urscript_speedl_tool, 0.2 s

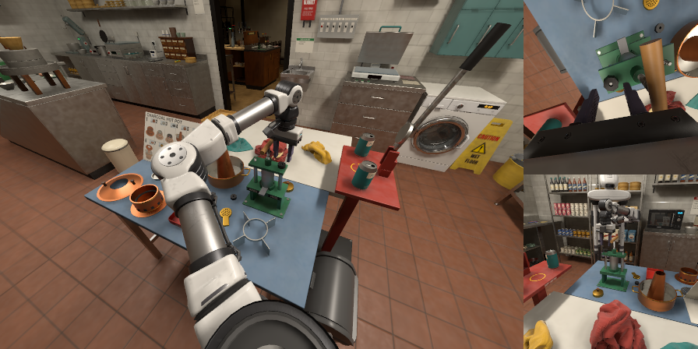R 79 380 544, 0 100 1, -85 0 52, 44. Base. Head 7 41. Camera 675, 0 66 76, 100 0 0

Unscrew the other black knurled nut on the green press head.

speedl(in_tool([0.003, -0.001, 0.078, 0.00, 0.00, 0.25]), a=5)
rq_move(166)
set_base([0.000, 0.000, 0.00])
set_head([0.00, 0.00])
